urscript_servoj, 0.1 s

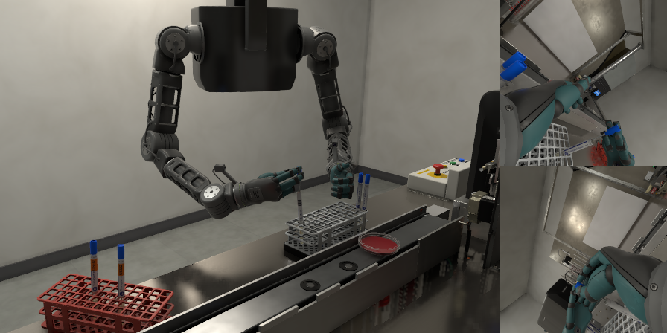R joints 0 12 -21 86 134 -49 -27, 463 -5 1068, -17 95 26, 98 13 17, 6, tips 16 37 124, 23 58 125, 7 58 125, -10 43 56. L joints -15 22 -21 108 -40 9 144, 468 68 1036, 34 -94 -1, -94 -34 -1, 0, tips 64 -96 80, 23 -80 105, 5 -84 111, -13 -79 106. Torso joints 510. Base. Camera 1466 -450 1398, -91 29 -28, 30 95 1
servoj([0.0060, 0.2158, -0.3600, 1.5000, 2.3409, -0.8615, -0.4727]) # right
rq_move(239) # right
set_thumb([0.016, 0.037, 0.124]) # right
set_index([0.023, 0.058, 0.125]) # right
set_middle([0.007, 0.058, 0.125]) # right
set_ring([-0.010, 0.043, 0.056]) # right
servoj([-0.2626, 0.3920, -0.3735, 1.8777, -0.7045, 0.1583, 2.5091]) # left
rq_move(255) # left
set_thumb([0.064, -0.096, 0.080]) # left
set_index([0.023, -0.080, 0.105]) # left
set_middle([0.005, -0.084, 0.111]) # left
set_ring([-0.013, -0.079, 0.106]) # left
set_torso([0.510])
set_base([0.000, 0.000, 0.0000])

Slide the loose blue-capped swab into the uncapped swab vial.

servoj([0.0425, 0.1802, -0.3569, 1.4067, 2.3421, -0.8993, -0.5091]) # right
rq_move(255) # right
set_thumb([0.016, 0.045, 0.121]) # right
set_index([0.022, 0.055, 0.124]) # right
set_middle([0.006, 0.053, 0.123]) # right
set_base([0.000, 0.000, 0.0001])
